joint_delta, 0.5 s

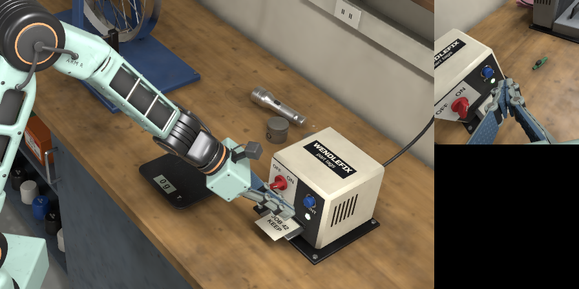R joints -58 22 -18 122 -105 20 -46, 536 295 146, 75 10 -65, 13 -99 -1, 0. Torso joints 350. Camera 482 -713 1142, -6 76 -64, 99 13 5

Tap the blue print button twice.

R501337507621557527397577
